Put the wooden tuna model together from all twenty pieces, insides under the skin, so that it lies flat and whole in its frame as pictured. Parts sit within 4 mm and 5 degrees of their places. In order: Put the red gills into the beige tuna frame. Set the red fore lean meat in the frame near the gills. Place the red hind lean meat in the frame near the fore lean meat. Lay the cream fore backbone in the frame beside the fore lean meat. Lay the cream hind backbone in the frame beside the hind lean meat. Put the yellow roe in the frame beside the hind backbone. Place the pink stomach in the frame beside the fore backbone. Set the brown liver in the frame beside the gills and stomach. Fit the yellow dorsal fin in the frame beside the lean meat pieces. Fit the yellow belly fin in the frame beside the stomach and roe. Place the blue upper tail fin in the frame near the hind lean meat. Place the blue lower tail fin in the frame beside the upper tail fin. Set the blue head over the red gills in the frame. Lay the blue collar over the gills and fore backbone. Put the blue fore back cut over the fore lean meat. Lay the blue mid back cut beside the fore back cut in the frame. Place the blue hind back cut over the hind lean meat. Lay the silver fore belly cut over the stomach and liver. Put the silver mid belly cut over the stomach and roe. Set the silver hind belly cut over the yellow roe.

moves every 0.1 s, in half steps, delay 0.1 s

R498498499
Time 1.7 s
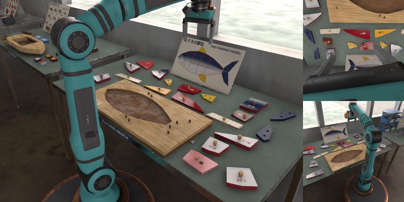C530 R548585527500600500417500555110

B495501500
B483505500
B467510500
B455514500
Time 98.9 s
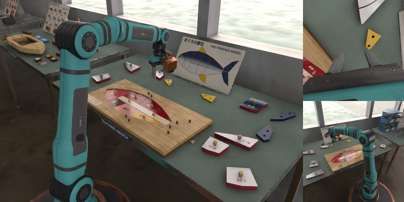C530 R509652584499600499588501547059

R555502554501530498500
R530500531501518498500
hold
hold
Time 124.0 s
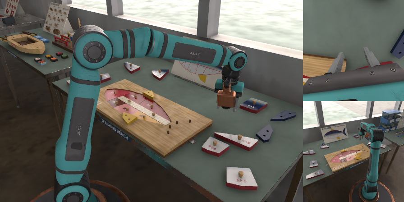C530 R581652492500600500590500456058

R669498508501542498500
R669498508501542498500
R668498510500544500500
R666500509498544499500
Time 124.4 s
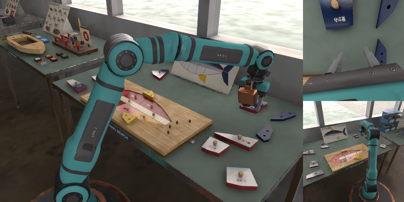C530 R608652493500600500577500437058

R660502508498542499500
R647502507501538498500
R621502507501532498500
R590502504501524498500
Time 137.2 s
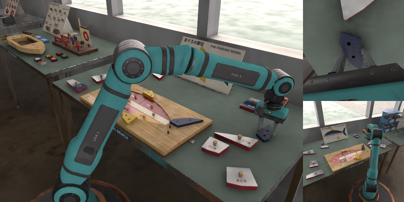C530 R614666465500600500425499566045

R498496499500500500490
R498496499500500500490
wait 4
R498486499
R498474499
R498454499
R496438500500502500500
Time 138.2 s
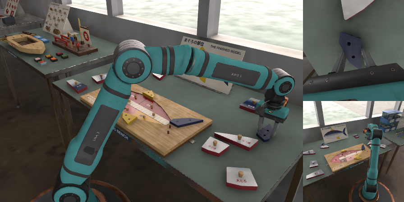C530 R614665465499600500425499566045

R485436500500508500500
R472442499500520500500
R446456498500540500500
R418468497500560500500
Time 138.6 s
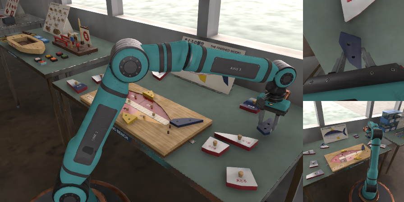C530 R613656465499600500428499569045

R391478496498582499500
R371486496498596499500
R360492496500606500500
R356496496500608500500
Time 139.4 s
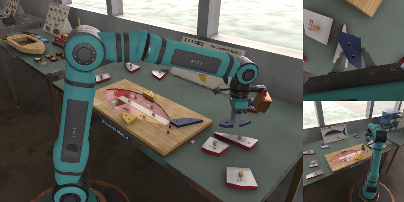C530 R576652464500600500516500599045

R356498496500610500500
R354498495500612500500
R354498495499612502500
R354496495499612502500
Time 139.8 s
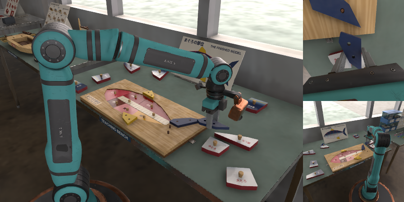C530 R554652464501600500569499572045

R356496496499610502500
R357498497500608500500
R365502496502602501500
R380504496502592501500
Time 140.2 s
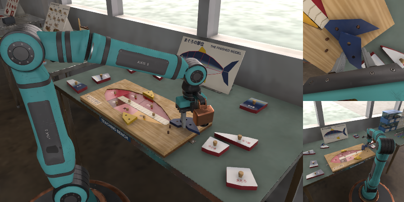C530 R532652463501600500598499520045

R406506496501570503500
R435506498499550502500
R461506499499528502500
R483504499
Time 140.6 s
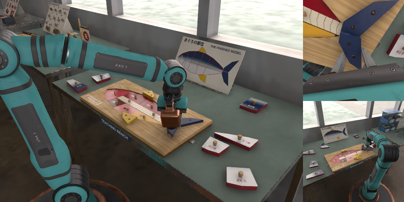C530 R514653463500600500597500475045

hold
hold
hold
hold
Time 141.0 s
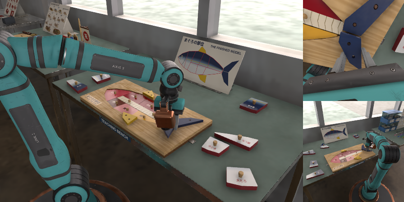C530 R513654463500600500596500472045

hold
hold
R499500497
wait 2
R498500499
R499502497
R499506497
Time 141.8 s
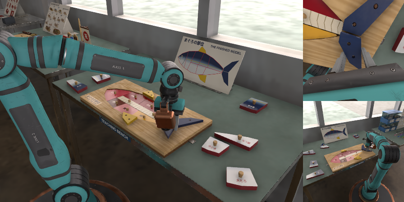C530 R513654462500600500596500472045

R499510497
R498512499
R498514499
R498514499
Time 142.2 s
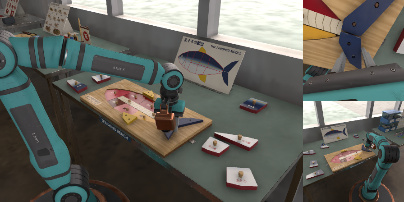C530 R513656462500600500596500472045

R498514499
R498512499
R498508499
R498504499
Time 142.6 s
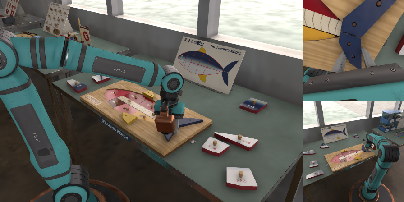C530 R513659462500600500596500472045

hold
hold
R498500499500500500510
R498500499500500500509
hold
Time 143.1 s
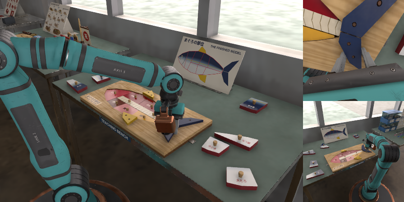C530 R513659462500600500596500472047

hold
R498494499
R498488499
R498478499
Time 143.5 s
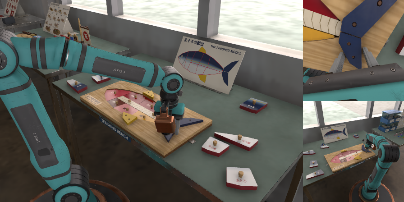C530 R513659462500600500596500472054

R498470499
R498466506
R498466519501496498500
R498472545500490500478
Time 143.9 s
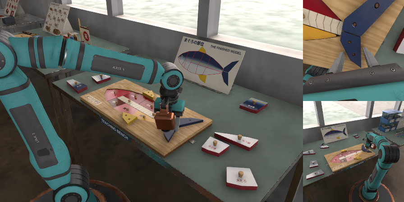C530 R513655463500600500596500472054

R497480577500482500500
R496488609500476500500
R495492637502468501500
R493494656502464501500
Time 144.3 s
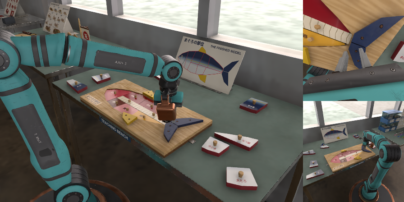C530 R513652475500600499598500481032

R491496666502462501500
R491496671502462501500
R491498671503462499500
R493498671503462499500
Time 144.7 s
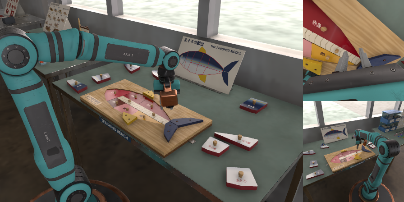C530 R512652500500600499600500501032

R491500671503462499500
R491498671502462501500
R491498673502462501500
R492498673502462501500
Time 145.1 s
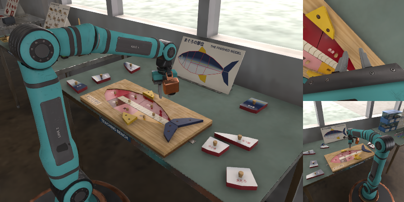C530 R511652526500600499598500521032

R492498673502462501500
R493498671502460501500
R493498671502460501500
R493498671502462501500
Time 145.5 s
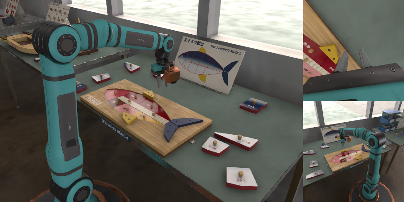C530 R510652553500600499591500541032

R493498671503462499500
R491498671503462499500
R492498669503462499500
R494500670502462501500
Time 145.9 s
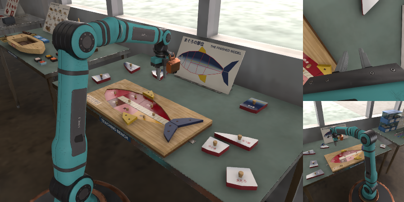C530 R509651580501600499581500559032

R494500670502462501500
R495502663502462501500
R493502652502466501500
R494504624502472501500
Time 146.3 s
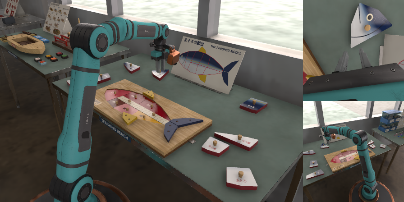C530 R509652609500600499565500576032

R495504592502480501500
R498502556502486501500
R499498528
R500496511
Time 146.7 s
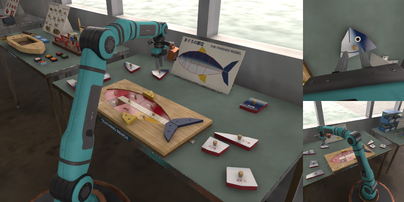C530 R508653621500600500558500582032

hold
hold
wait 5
R502498496
hold
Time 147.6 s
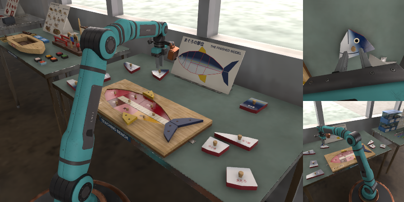C530 R508653622500600500557500582032

hold
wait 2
R498510499
R498524499
R498538499
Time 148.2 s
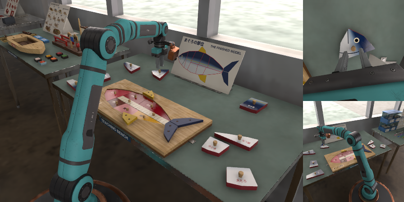C530 R508653621500600500557500582032

R498544499
R498536499
R498526499
R499514497
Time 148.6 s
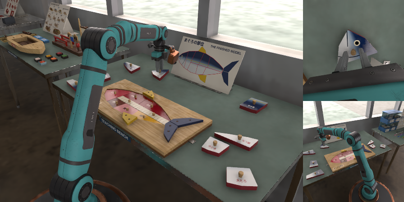C530 R508659622500600500557500582032

hold
hold
R501498498501500498468
hold
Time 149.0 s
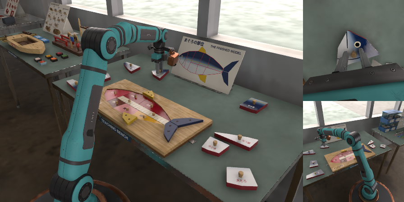C530 R508662622500600500557500582032

hold
hold
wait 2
R499486497
R499474497
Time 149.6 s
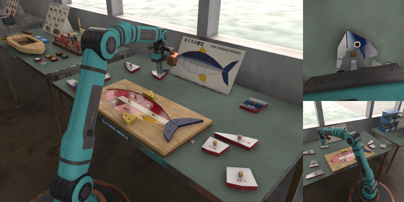C530 R508662622500600500557500582015

R499452497
R499438497
R491434490500502500500
R480442476
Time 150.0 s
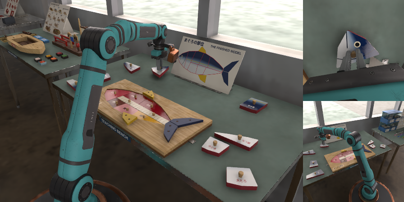C530 R508655621501600500557499582015

R457456453500506500500
R434468430500508500500
R412480405500510500500
R395486389499512502500
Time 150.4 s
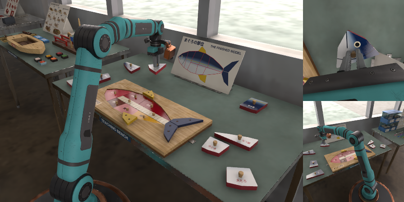C530 R501649615501600500560499580015

R387492379499514502500
R382494375499514502500
R383496373500514500500
R383498373500514500500
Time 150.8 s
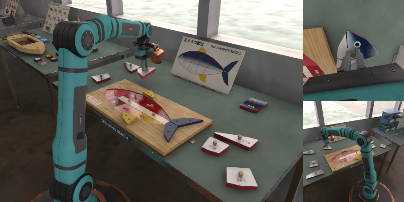C530 R484648596500600500566500575015

R383498373500514500500
R383498373499514502500
R383496373499514502500
R385496374499514502500
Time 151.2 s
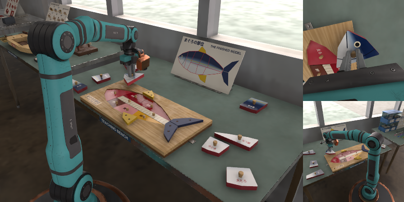C530 R466648577501600501571499570015

R391500383499512502500
R404504395499510502500
R424508419497508501500
R447506442498506499500
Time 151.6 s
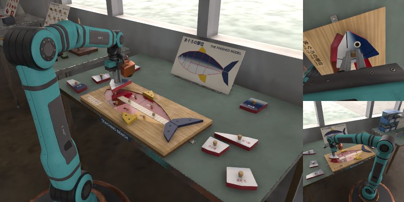C530 R449648559500600501576499565015

R470506468
R486502483500502500500
R494502493
hold
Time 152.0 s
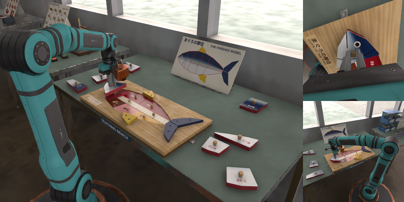C530 R444650554501600500577500564015

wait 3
R501500498
R501504498
R501508498
R498510499
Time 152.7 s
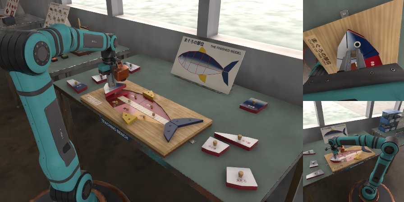C530 R444651553500600500577500564015

R498508499
R498506499
R499506497
R501506498
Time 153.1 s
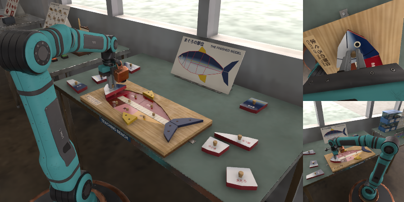C530 R444652554500600500577500564015

R502508494
R503508493
R502508494
R502508496
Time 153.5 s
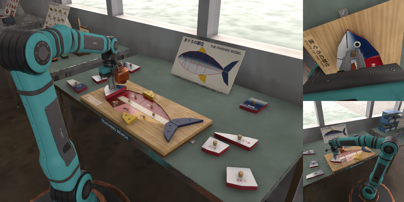C530 R444654553500600500577500564015

R498508499
R497508501
R496506500
R498504499
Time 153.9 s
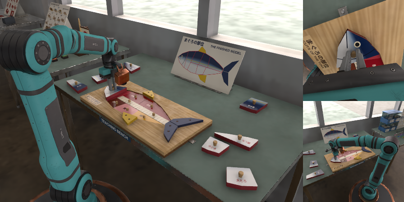C530 R444655553500600500577500564015

R498502499
hold
hold
R501498498500500500517
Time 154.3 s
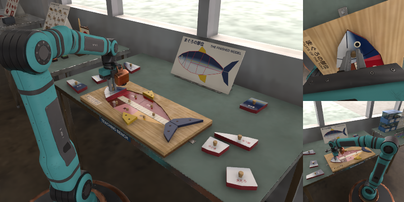C530 R444656553500600500577500564015

hold
hold
hold
R498490499
R498474499
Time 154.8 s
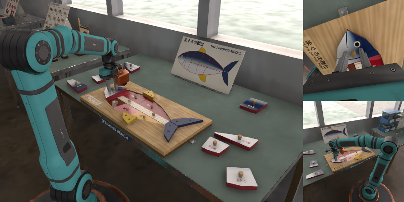C530 R444656553500600500577500564032

R493460501500498500500
R483454508500492500500
R461458520500482500500
R431468538500470500500
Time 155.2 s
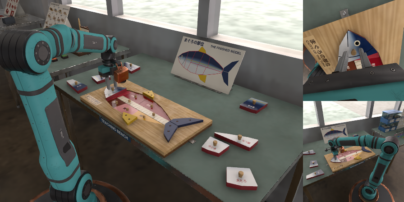C530 R443652554500600500576500564032

R403478554500456500500
R377486567500444500500
R362492577502438501500
R354496581501434503500
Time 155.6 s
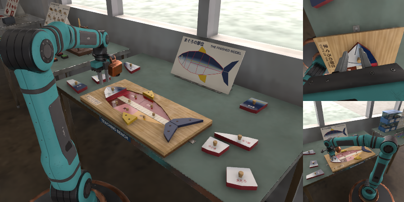C530 R431648561501600500562500578032

R351500583501432503500
R351506583499432502500
R356512581501434503500
R365520575501440503500
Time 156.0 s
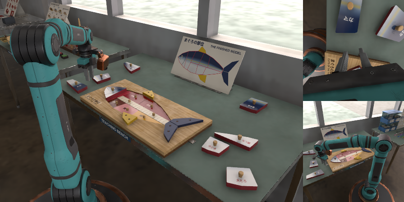C530 R408647574501600500531500595032

R389524561501450503500
R417524545502464501500
R449518526502476501500
R473510512
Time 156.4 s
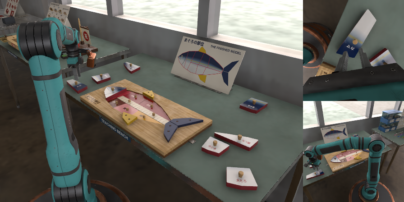C530 R388652585501600500500500600032

hold
hold
hold
hold
